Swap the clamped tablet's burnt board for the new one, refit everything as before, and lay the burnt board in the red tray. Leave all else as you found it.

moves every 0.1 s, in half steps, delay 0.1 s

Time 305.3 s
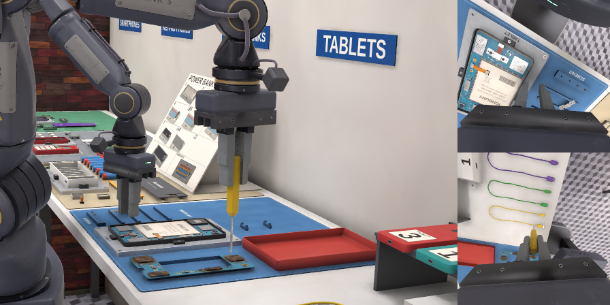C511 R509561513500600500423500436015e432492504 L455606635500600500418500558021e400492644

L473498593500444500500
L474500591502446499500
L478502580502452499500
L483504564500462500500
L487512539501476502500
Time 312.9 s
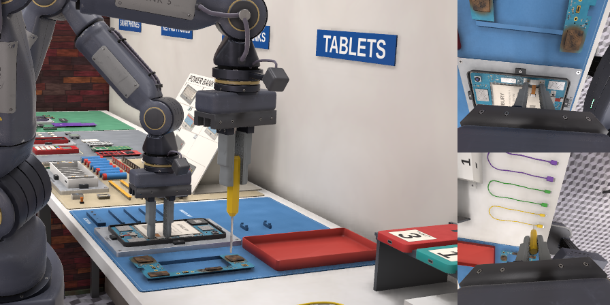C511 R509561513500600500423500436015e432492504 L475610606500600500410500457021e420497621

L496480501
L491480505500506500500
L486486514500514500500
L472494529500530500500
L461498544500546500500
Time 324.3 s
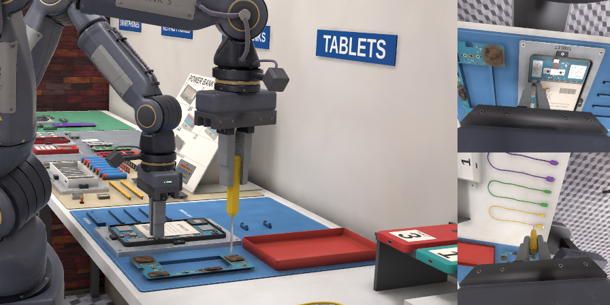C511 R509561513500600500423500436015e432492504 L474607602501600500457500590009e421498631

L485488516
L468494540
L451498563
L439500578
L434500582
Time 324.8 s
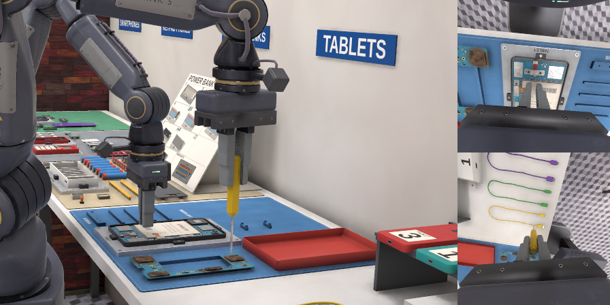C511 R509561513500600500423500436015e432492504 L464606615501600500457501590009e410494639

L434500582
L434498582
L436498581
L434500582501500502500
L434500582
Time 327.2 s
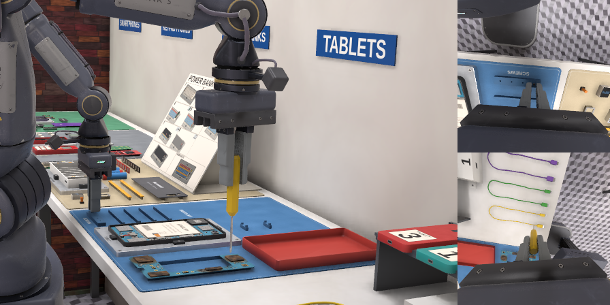C511 R509561514500600500423500436015e432492504 L434612654500600500457500590009e384493651

hold
hold
L498500501500500500497
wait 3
L498500501500500500497
hold
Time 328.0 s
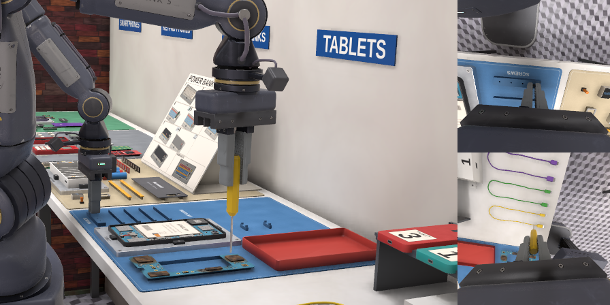C511 R509561514500600500423500436015e432492504 L434612654500600500457500590004e385493651

hold
L498500501500500500507
hold
hold
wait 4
L497496499
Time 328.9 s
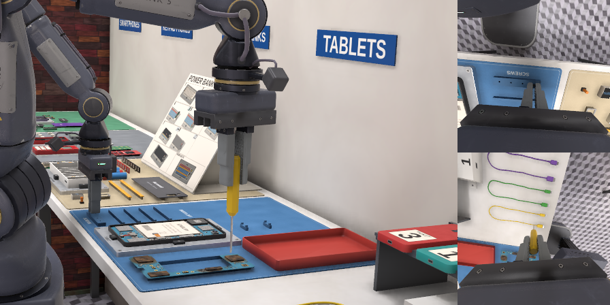C511 R509561514500600500423500436015e432492504 L434612654500600500457500590004e385493651

L497494499
L497492499
L497488499
L501474497
L509464490
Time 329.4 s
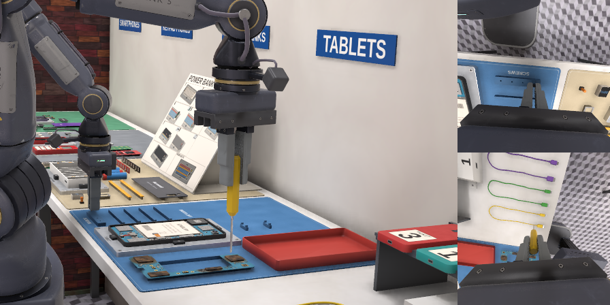C511 R509561514500600500423500436015e432492504 L434609654500600500457500590004e381492650

L527474469
L547488449
L562496432
L567500426
L570500423
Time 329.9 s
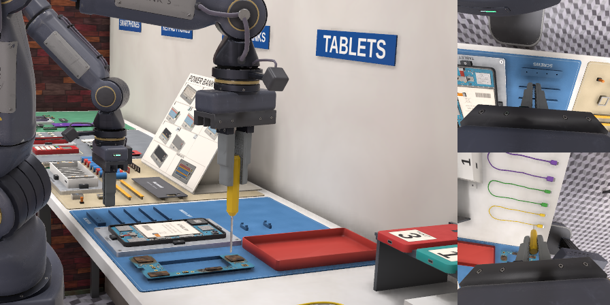C511 R509561514500600500423500436015e432492504 L448605639499600500457499590004e392492648

L570500423
L572498422
L570498423
L569498426
L570500423
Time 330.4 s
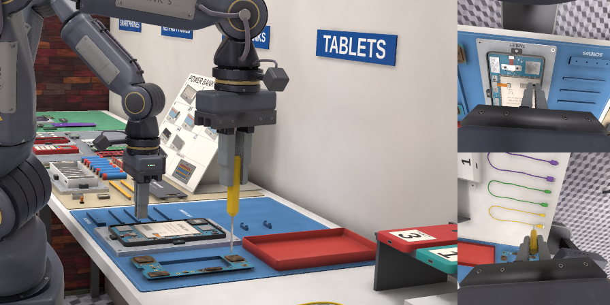C511 R509561513500600500423500436015e432492504 L468605618499600500457499590004e413495640

L561500433
L551500443
L534508464
L515514482
L505510496
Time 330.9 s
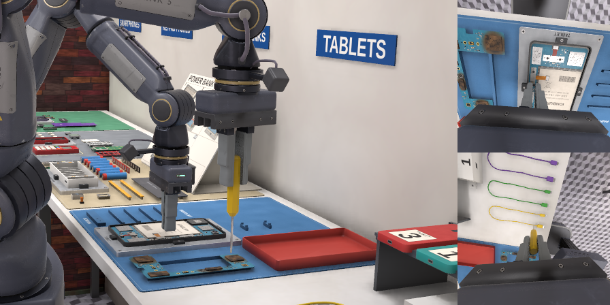C511 R509562513500600500423500436015e432492504 L480607605500600500457500590004e424500632

hold
hold
L496500501
hold
hold
L498498501
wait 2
L498502501
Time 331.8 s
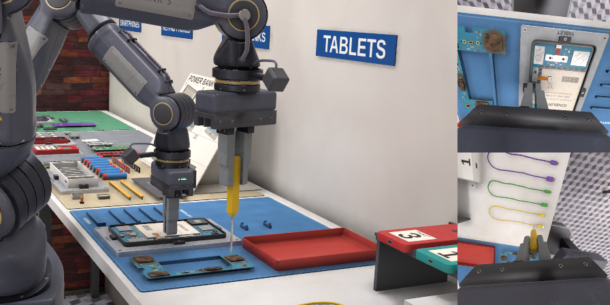C511 R509561513500600500423500436015e432492504 L480608605500600500457500590004e425500632

L498504501
L497504503499502498500
L497502503
L496500501
hold
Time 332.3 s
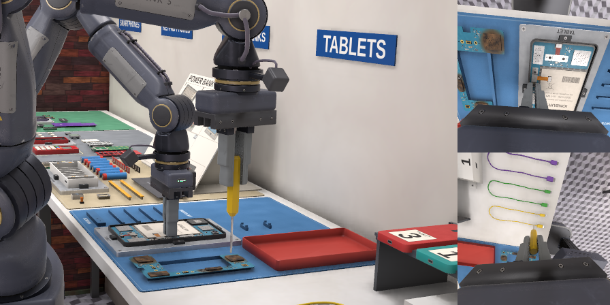C511 R509561513500600500423500436015e432492504 L480609605501600500458501591004e425500632

hold
L498500501
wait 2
L498500501
L498502501
L496502501
hold
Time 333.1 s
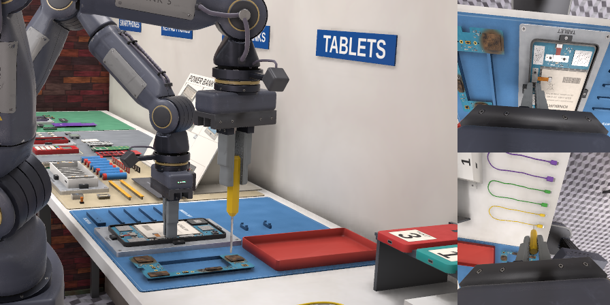C511 R509561513500600500423500436015e432492504 L480609605501600500458500591004e425500632

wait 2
L498500501500500500510
L498500501500500500505
hold
L498498501
hold
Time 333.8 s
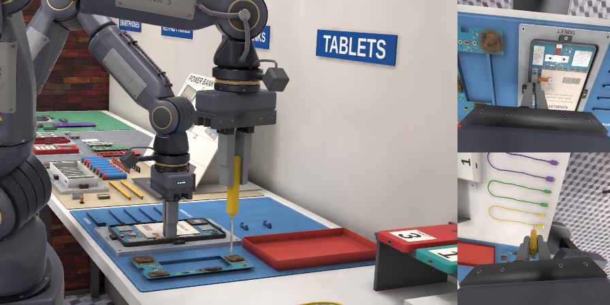C511 R509561513500600500423500436015e432492504 L480609605500600500458500591009e425500632

hold
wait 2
R489500523500496500500 L498472501
R480504550500490500500 L494446502500496500500
R471506572500486500500 L484430510492486501500
R467508589500482500500 L473428520482474504500
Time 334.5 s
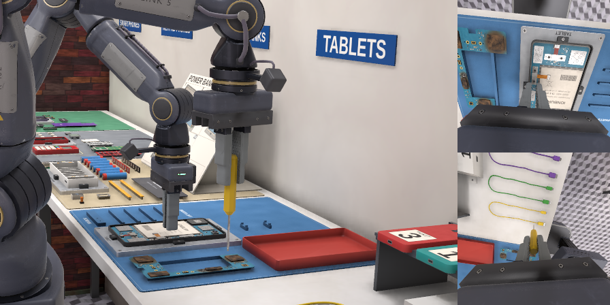C511 R507562520500600500427500432015e431492504 L479602605500600499456501590009e419497634

R465508596500480500500 L462452531477462506500
R465510596500480500500 L457478535473454508500
R465510596500482500500 L457490535471452509500
R464510594502482499500 L457492535470454507500
R466510592502482499500 L457492535470454507500
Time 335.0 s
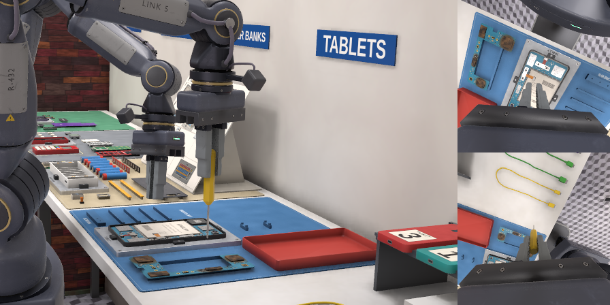C511 R498565546500600499440499420015e435492503 L469592614499597475425516564009e404494646

R466508593500480500500 L456490537471452509500
R466510593500480500500e569514507 L460490536471452509500
R466510593502482499500 L462492535471454509500
R466510592503482501500 L462492535471454509500
R466510593500480500500 L461490538471452509500
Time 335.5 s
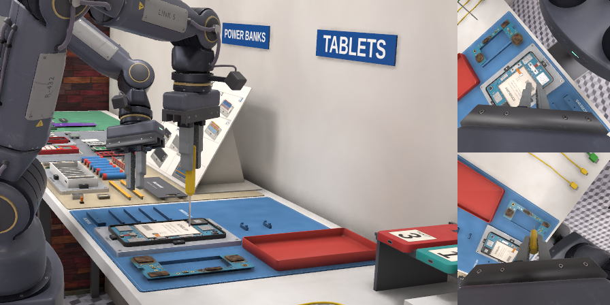C511 R489568573501600500456500410015e453496507 L459590624510586450404521518009e388493651

R466510593500482500500 L461488538472454506500
R466510592502482499500 L461490538472454506500
R467514589502482499500 L461490540471452509500
R470522581500482500500 L463490539471454509500
R478534557500488500500 L466490536473458508500
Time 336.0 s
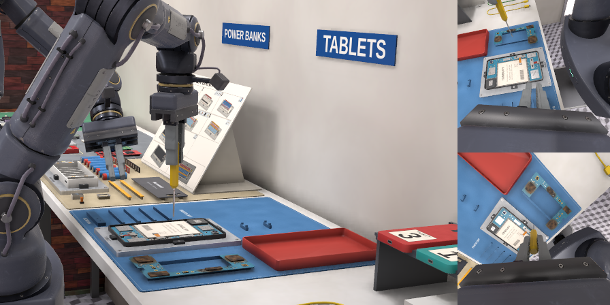C511 R481572598501600499472499404015e471502523 L448588635530572438406513469009e376493650

R486544533502494499500 L468490535475460507500
R493540511 L477492524482472504500
R496530501 L486496514491484503500
R499514498500498500500 L493498505496492501500
R501504497
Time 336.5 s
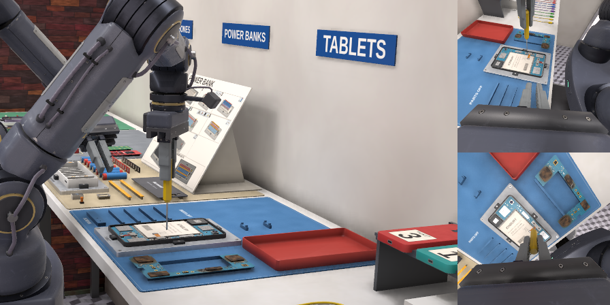C511 R478582605501600500477500403015e475505529 L442586642545563436418501443009e371492649

hold
hold
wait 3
R499498496
R500498496
hold
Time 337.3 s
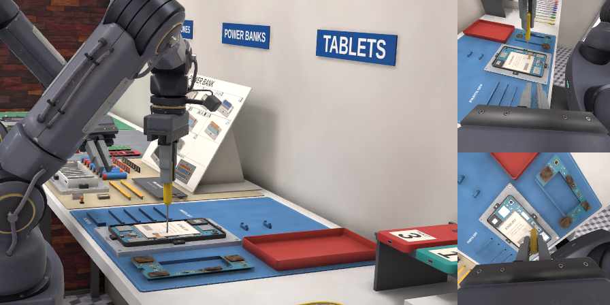C511 R478582604501600499477500403015e475505529 L442586642545563436418501443009e371492649

hold
hold
R499502498501484502500
R501506497501466504500
R501508497501460504500
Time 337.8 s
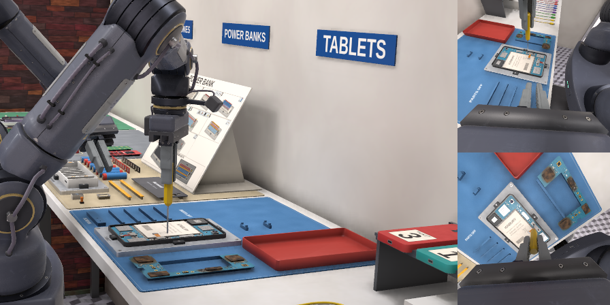C511 R479583604500600500489500401015e476506528 L442586642545563436418501443009e371492649

R499506498501462502500
R497508499500478500500
R497508499499500498500
R497504499500548500500e494496502
R499504498500596500500
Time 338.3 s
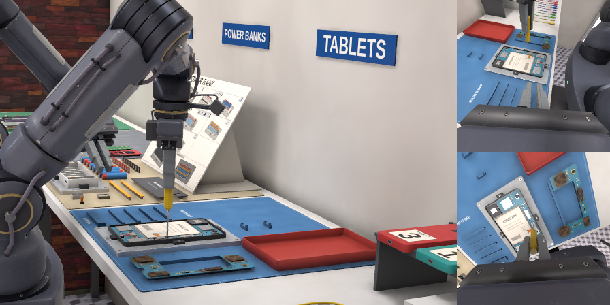C511 R479584604499600500493500400015e477507528 L442586642545563436418501443009e371492649

R497504499500618500500
R497504499500618500500
R497504499500618500500
R497504497500620500500
R497504497500620500500
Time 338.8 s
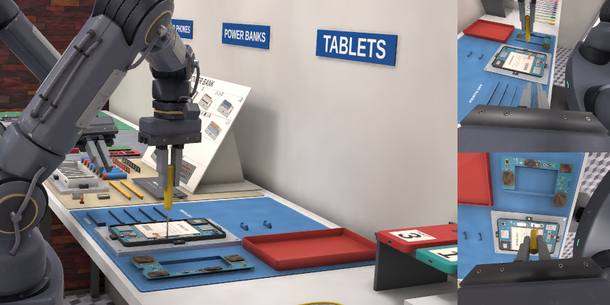C511 R479584604500600500407500462015e469501530 L442586642545563436418501443009e371493649

R499504496500620500500
R499504498500620500500e481490507
R499504498500620500500
R497504499500622500500
R497504499500620500500
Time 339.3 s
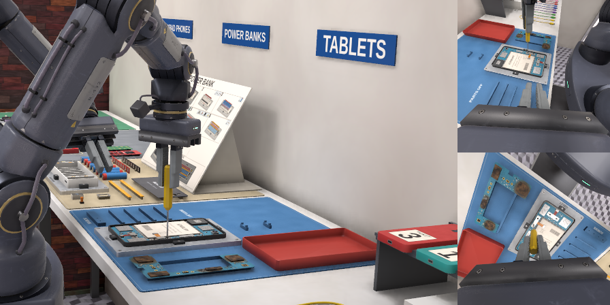C511 R479584604501600500426500567015e463498533 L442586642545563436418501443009e371493649

R497504499500618500500
R497504497502622499500
R497504497502620499500
R499504498500620500500
R499504498501620502500
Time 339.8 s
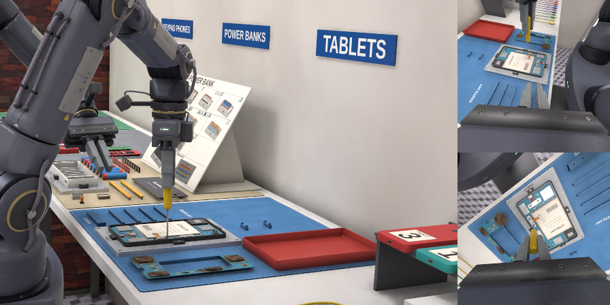C511 R479585604501600500526500597015e457495536 L442586642545563436418501443009e371493649

R497504499500622500500
R497504499500620500500
R497504499500622500500e487494511
R499504498500622500500
R499504498502606499500
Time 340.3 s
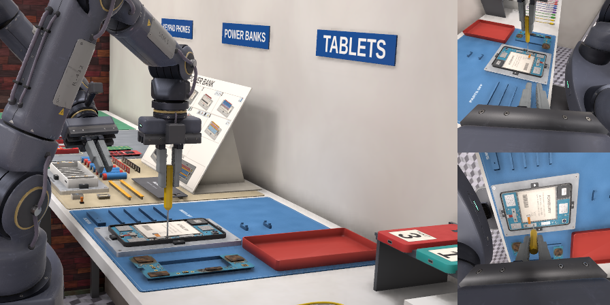C511 R479585604500600499598500518015e452493539 L442586642545563436418501443009e371492649

R497498499502530499500
R497492499500446500500
R499490498500400500500
R499494496500386500500
R497498497501384502500
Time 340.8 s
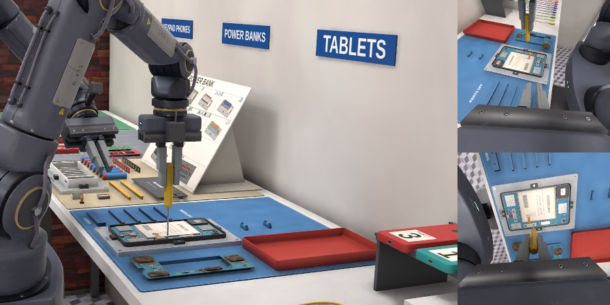C511 R479583604501600499581500558015e454493538 L442586642545563436418501443009e371492649

R497498499501384502500
R499498498500384500500
R499498498500382500500
R499500498500384500500
R499500498500380500500
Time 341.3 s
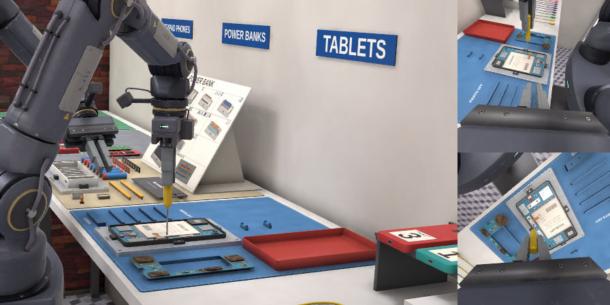C511 R479583604501600500475500597015e458495535 L442586642545563436418501443009e371492649

R497498497500382500500e525512487
R499498496500382500500
R499500496500382500500
R499500498500382500500
R499500498500382500500
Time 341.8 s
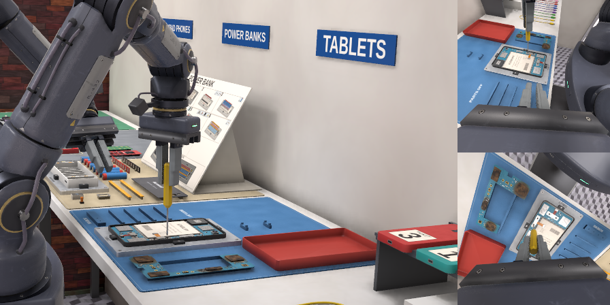C511 R479583604500600501405500531015e465498531 L442586642545563436418501443009e371493649

R499498498500380500500
R499498498500384500500
R499498498500382500500
R497500499500382500500e533522492
R500500500500390500500
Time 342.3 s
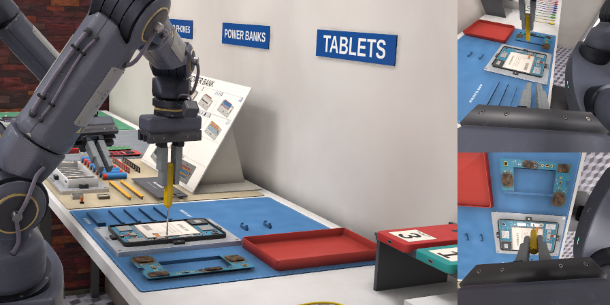C511 R479583604499600500431500428015e472503529 L442586642545563436418501443009e371492649

R499500498500430500500
hold
R497498499
R497498499500500500500
R499498498500492500500
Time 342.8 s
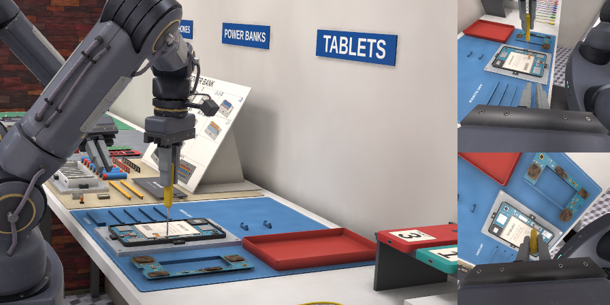C511 R479583604499600500456500410015e474504529 L442586642545563436418501443009e371492649

R500500500500452500500
R500504500500418500500
R499508498500440500500
R497508499502484499500
R497506499502546499500
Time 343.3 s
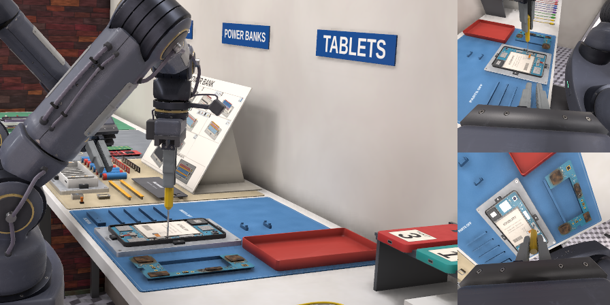C511 R479584604500600500492500400015e477507529 L442586642545563436418501443009e371492649

R499506498501596502500
R497506499501618502500 L500500500
R497506499500620500500
R497506499500620500500
R497506497502622499500
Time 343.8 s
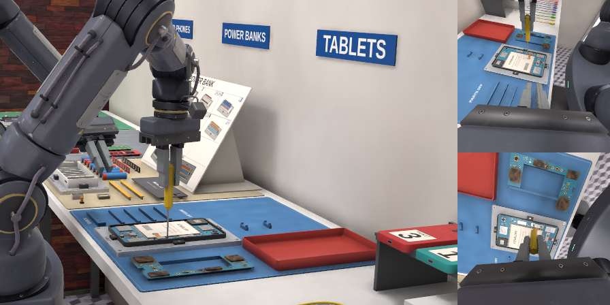C511 R479584604500600500414500449015e470501530 L442586642545563436418501443009e372492649

R497506497502624499500e479488506
R499506498501620502500
R499506498501618502500
R497506499500620500500
R497506499502622499500
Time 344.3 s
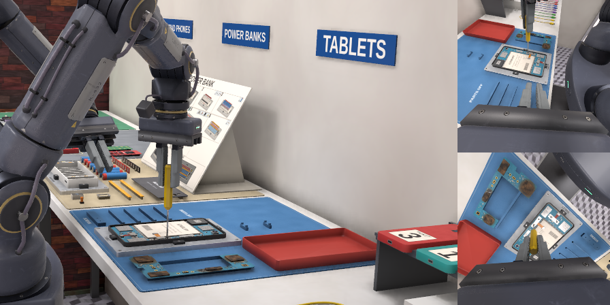C511 R479584604500600500417500556015e463498533 L442586642545563436418501443009e371493649

R497506499502620499500
R499506498500622500500
R500506500500622500500
R499506498500624500500
R499506498502620499500
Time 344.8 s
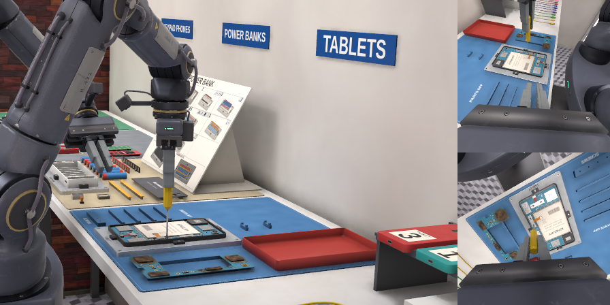C511 R479584605501600499515501599015e457495536 L442586642545563436418501443009e371493649

R499506498502620499500
R499506498500620500500
R499506498500622500500e485496512
R499506498500622500500
R499506498500620500500
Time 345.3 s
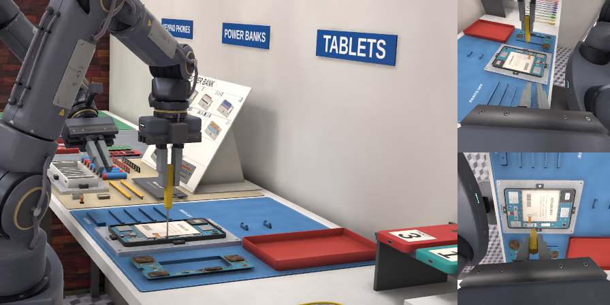C511 R479584605500600499598501520015e452493539 L442586642545563436418501443009e371493649

R497506499500604500500
R497500499502530499500
R497494499502446499500
R499492496500402500500
R499494496500388500500
